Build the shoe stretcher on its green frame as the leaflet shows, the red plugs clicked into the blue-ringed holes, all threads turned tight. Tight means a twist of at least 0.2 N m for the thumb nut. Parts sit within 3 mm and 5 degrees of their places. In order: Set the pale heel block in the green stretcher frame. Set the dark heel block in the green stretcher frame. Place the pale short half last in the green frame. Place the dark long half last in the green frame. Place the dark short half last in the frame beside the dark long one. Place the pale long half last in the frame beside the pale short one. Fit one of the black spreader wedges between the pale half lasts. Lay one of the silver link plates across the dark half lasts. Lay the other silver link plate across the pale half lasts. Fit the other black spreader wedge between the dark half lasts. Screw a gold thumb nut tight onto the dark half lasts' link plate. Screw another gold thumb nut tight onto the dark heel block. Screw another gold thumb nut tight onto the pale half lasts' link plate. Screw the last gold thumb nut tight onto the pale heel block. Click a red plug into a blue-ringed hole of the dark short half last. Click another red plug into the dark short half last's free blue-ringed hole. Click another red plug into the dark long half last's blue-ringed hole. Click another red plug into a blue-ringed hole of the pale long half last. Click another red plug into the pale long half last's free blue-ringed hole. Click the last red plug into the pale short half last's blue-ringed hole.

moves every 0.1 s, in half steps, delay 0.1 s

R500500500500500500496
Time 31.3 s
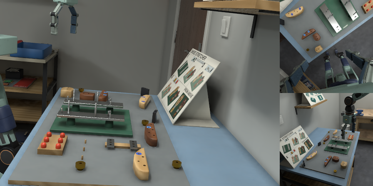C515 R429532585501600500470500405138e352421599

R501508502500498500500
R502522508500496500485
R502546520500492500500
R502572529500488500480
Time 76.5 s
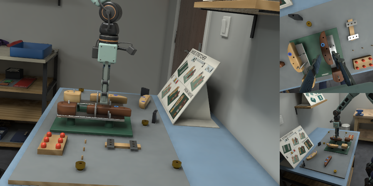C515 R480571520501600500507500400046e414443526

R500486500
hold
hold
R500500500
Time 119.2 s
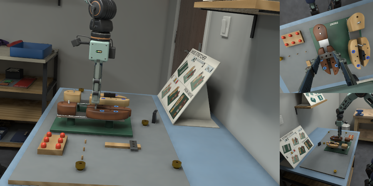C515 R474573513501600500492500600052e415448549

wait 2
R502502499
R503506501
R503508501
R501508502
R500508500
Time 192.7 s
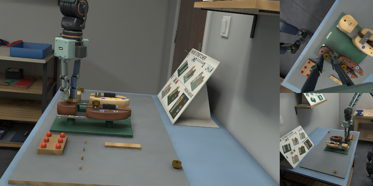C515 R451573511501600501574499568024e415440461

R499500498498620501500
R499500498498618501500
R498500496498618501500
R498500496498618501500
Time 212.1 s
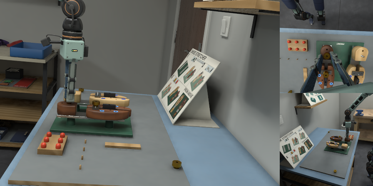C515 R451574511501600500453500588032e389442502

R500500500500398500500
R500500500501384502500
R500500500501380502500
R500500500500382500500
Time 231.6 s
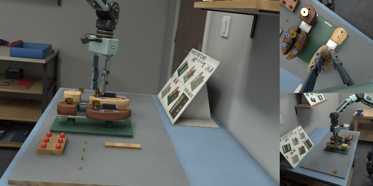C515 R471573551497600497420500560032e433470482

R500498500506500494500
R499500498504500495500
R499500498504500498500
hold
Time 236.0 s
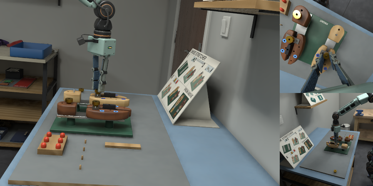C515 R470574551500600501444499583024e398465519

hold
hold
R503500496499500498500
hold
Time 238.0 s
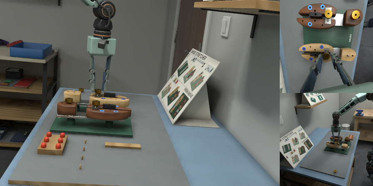C515 R471574550501600500419501442032e406460510

R500500500500382500500
R500500500500382500500
R499500498500382500500
R500500500501382502500
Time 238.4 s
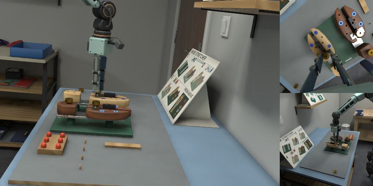C515 R471574550501600500494500400032e411458504

R500500500501380502500
R500500500500380500500
R500500500500382500500e517500481
R498500501500382500500
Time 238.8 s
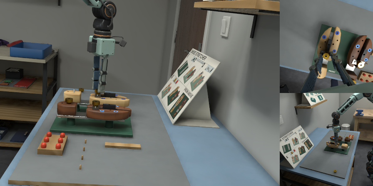C515 R471573550501600501574500433032e416458498

R500502500500382500500
R500502500500382500500
R500500500500380500500
R500498500500380500500
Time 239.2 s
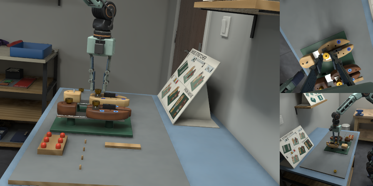C515 R471574550501600501599499516032e420459493

R500500500498382501500
R500500500498382501500
R498500501501380502500
R500500500501382502500
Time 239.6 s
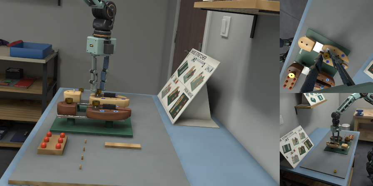C515 R471573550500600500549500587032e426462488

R500500500500382500500
R500502500500380500500
R500500500501380502500
R500500500501386502500
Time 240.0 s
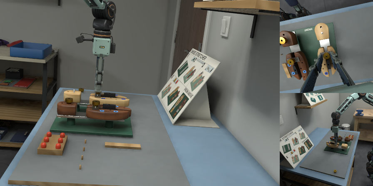C515 R471573550500600500462500593032e430465482

R500500500500410500500
R498500501502438499500
R500500500500464500500
R500500500500482500481
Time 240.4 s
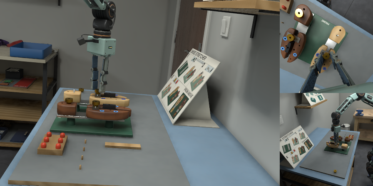C515 R471573550501600500422500563032e433467480

R498500501500494500500
R500500500500498500500
hold
hold
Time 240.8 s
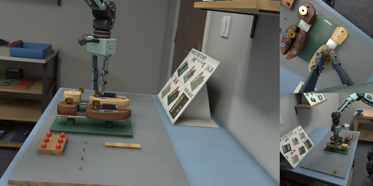C515 R471574550501600500420500560025e433467480

hold
R500500500500508500500
R500500500500550500500
R500500500500596500500
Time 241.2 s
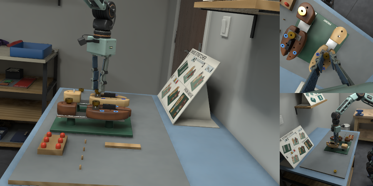C515 R471574550501600500430500572024e432467480

R500500500500616500500
R500500500500618500500
R500500500500618500500
R500500500500618500500
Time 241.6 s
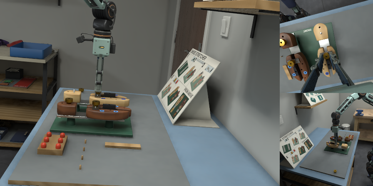C515 R471574550500600501510499599024e428463485

R500500500500620500500
R500500500499620498500
R499500498499618498500
R501500497500620500500
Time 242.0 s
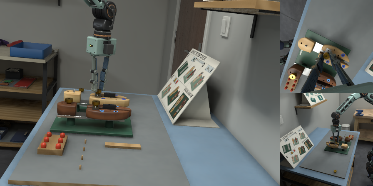C515 R471574551500600501584499554024e423460490

R501500497500620500500
R501500497497620499500
R499500498497618499500
R499500498498618501500
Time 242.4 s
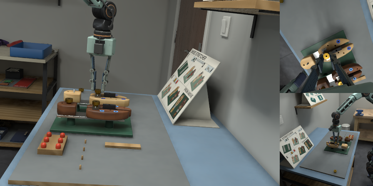C515 R471574551501600501594500467024e418459496

R501500497500618500500
R501500497497620499500
R501500497498618501500
R501500497500620500500
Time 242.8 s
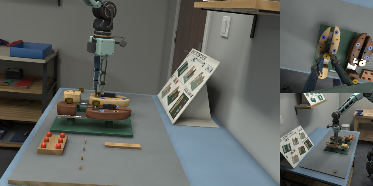C515 R471574551500600501533501406024e413458501

R499500498499618498500
R499500498497618499500
R501500497497618499500
R501500497497620499500
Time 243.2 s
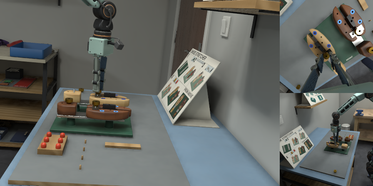C515 R471574551500600501448501415024e408459507

R501500497497620499500
R501500497497620499500
R501500497498620501500
R501498497498618501500
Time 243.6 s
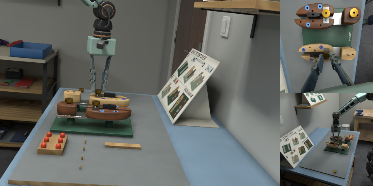C515 R470574551500600501401501489024e403461513

R502498499498618501500
R502498499497618499500
R502498499499620498500
R502498499499612498500
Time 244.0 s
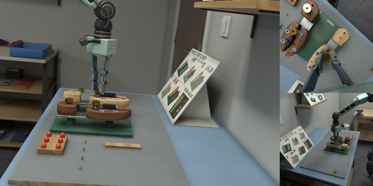C515 R470574551500600501429499571024e399464518

R504498498499568498500
hold
R504498498499504498500
hold
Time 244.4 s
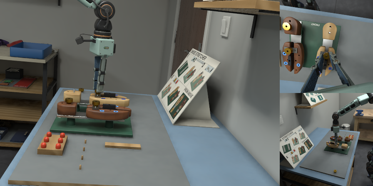C515 R470574551500600501454499589024e398465520

hold
R504498498499498498510
R504498498499498498507
hold
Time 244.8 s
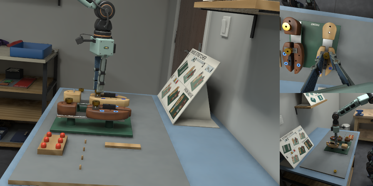C515 R471574550501600501454500589033e398465520

hold
R498502501500494500500e496504505
R497502499500474500500
R497500499498448501500
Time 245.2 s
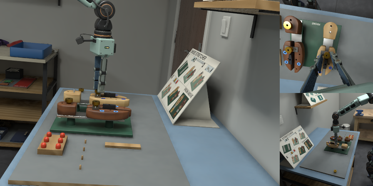C515 R471574550501600501447500585032e397465520

R500500500500418500500
R501500502500394500500
R500500500500382500500
R498500501501380502500
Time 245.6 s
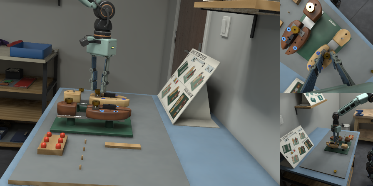C515 R471574550501600500404501527031e401462516

R500500500501382502500
R500500500500382500500
R500500500500380500500
R500500500500382500500
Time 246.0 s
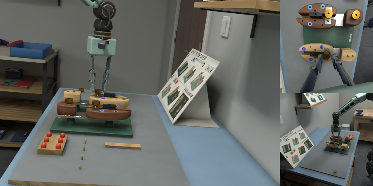C515 R471574550501600500419501442031e406460510

R500500500500382500500
R500500500500382500500
R500500500501382502500
R500500500499382503500
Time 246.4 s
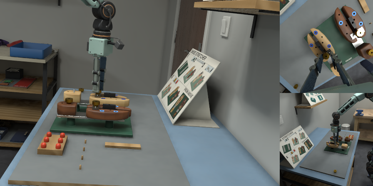C515 R471574550501600501494501400031e411458504

R500500500500382500500
R500500500500382500500
R500500500500380500500
R500500500500380500500
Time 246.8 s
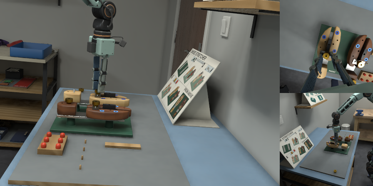C515 R471574550501600500574500433032e416458498

R500500500501380502500
R500500500501382502500
R500502500500382500500e517506481
R498500501500382500500
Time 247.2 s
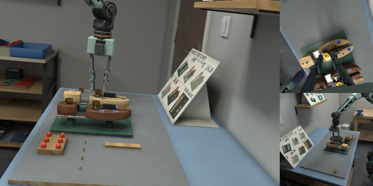C515 R471574550501600501599499516032e421460493

R498500501500382500500
R502500499500382500500
R500502500500382500500
R500500500500382500500
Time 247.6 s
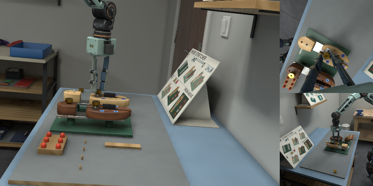C515 R471574550501600500549499587031e425462488

R500500500500382500500
R500500500500382500500
R500500500500380500500
R500500500501384502500
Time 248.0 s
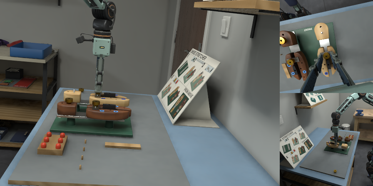C515 R471574550501600500462500593031e430465482

R500500500501410502500
R500500500500440500500
R498500501500464500500
R498500501500482500481
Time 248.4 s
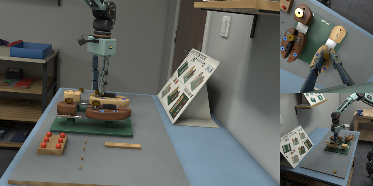C515 R471574550500600500422500562032e433467480

R500500500500494500500
R500500500500498500500
hold
hold
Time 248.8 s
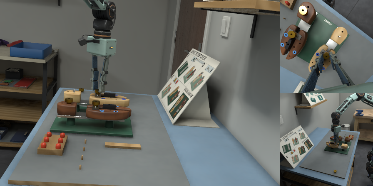C515 R471574550501600500420500560025e433467480

hold
R500500500500508500500
R500500500500550500500
R500500500500596500500
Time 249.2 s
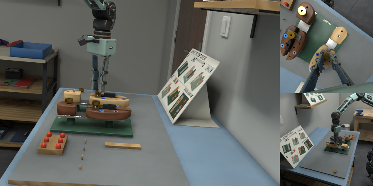C515 R471574550501600500430500572024e432467480

R500500500500616500500
R500500500500618500500
R500500500500618500500
R500500500500620500500
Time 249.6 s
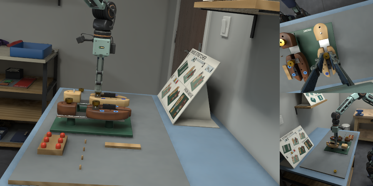C515 R471574550500600501511499599024e428463485

R500500500500620500500
R500500500499618498500
R499500498499618498500
R499500498500620500500
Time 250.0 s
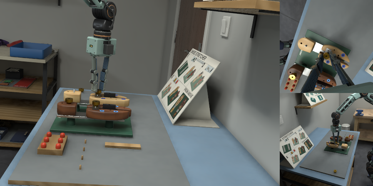C515 R471574551501600501584499554024e423460490

R499500498500620500500
R499500498498620501500
R499500498498618501500
R501500497498618501500
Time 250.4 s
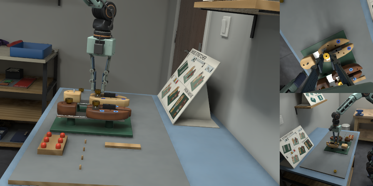C515 R471574551501600501594500467024e418459496

R501500497498618501500
R501500497498620501500
R501500497498620501500
R501500497500620500500
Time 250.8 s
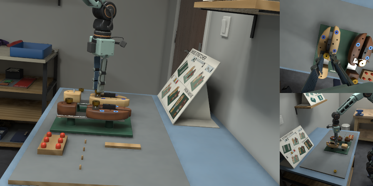C515 R471574551500600501534501406024e413459502

R501500497499620498500
R501500497499620498500
R501500497499620498500
R501500497497620499500
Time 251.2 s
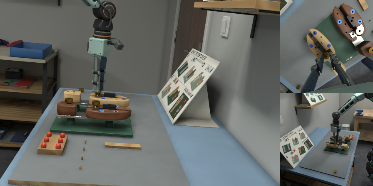C515 R471574551500600501447501415024e408459507

R501500497498620501500
R501500497497618499500
R501500497497618499500
R501500497497620499500
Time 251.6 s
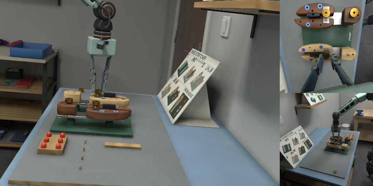C515 R470574551500600501401500489024e403461513

R501500497500618500500
R501500497500618500500
R502500499498620501500
R502500499498612501500
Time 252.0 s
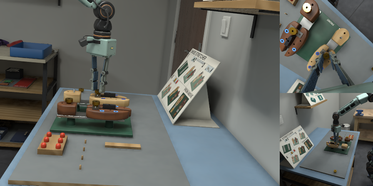C515 R470574551500600501429499571024e399464518

R502500499497568499500
R503500496499524498500
hold
hold
